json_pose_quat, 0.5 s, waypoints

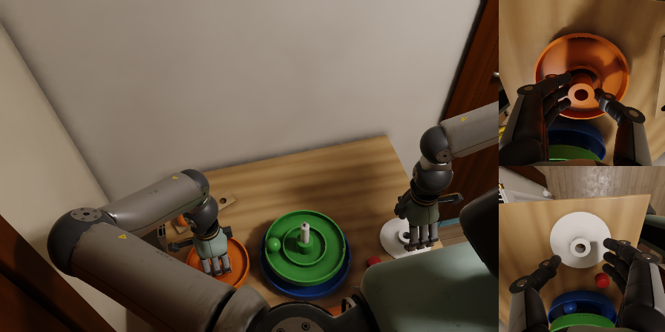R 432 -149 63, 1 1 -100, -100 0 -1, 66, tips 0 -42 145, 23 41 146, 0 41 146, -23 41 147. L 483 333 45, 0 0 -100, 100 -1 0, 36, tips 0 27 145, 23 -24 146, 0 -27 147, -23 -24 146. Base. Camera -56 273 1101, 60 -6 -80, -21 -97 -8
{"right": {"position": [0.432, -0.149, 0.063], "rotation": [0.005, -0.707, 0.708, -0.001], "gripper": 0.066, "thumb": [0.000, -0.042, 0.145], "index": [0.023, 0.041, 0.146], "middle": [0.000, 0.041, 0.146], "ring": [-0.023, 0.041, 0.147]}, "left": {"position": [0.483, 0.333, 0.045], "rotation": [0.001, 0.711, 0.704, -0.002], "gripper": 0.036, "thumb": [0.000, 0.027, 0.145], "index": [0.023, -0.024, 0.146], "middle": [0.000, -0.027, 0.147], "ring": [-0.023, -0.024, 0.146]}, "base": [0.000, 0.000, 0.000]}

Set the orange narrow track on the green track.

{"left": {"position": [0.482, 0.328, 0.076], "gripper": 0.020, "thumb": [0.000, 0.016, 0.141], "index": [0.023, -0.018, 0.145], "middle": [0.000, -0.017, 0.145], "ring": [-0.023, -0.019, 0.145]}}
